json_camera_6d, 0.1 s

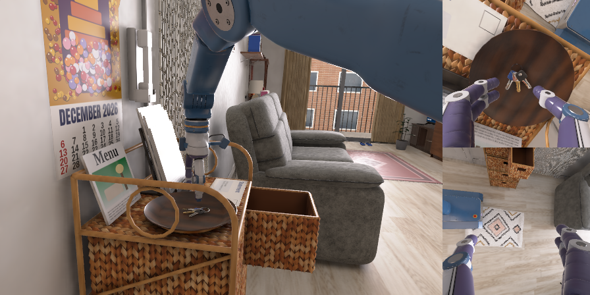R 767 -185 556, -32 82 47, 13 -46 88, 126, tips 0 -75 146, 12 74 147, -12 74 147. L -64 104 751, -3 98 21, 25 21 -95, 56, tips 0 37 146, 12 -36 147, -12 -36 147. Camera 1139, 3 -98 -22
{"right": {"position": [0.767, -0.185, 0.556], "rotation": [-0.937, -0.346, -0.045, 0.127, -0.458, 0.880], "gripper": 0.126, "thumb": [0.000, -0.075, 0.146], "index": [0.012, 0.074, 0.147], "middle": [-0.012, 0.074, 0.147]}, "left": {"position": [-0.064, 0.104, 0.751], "rotation": [0.969, -0.022, 0.247, 0.246, 0.212, -0.946], "gripper": 0.056, "thumb": [0.000, 0.037, 0.146], "index": [0.012, -0.036, 0.147], "middle": [-0.012, -0.036, 0.147]}}

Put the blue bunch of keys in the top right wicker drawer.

{"right": {"position": [0.767, -0.185, 0.557], "rotation": [-0.937, -0.346, -0.044, 0.128, -0.458, 0.879], "gripper": 0.126, "thumb": [0.000, -0.075, 0.146], "index": [0.012, 0.074, 0.147], "middle": [-0.012, 0.074, 0.147]}, "left": {"position": [-0.064, 0.114, 0.751], "rotation": [0.970, -0.024, 0.242, 0.242, 0.213, -0.947], "gripper": 0.056, "thumb": [0.000, 0.037, 0.146], "index": [0.012, -0.036, 0.147], "middle": [-0.012, -0.036, 0.147]}}
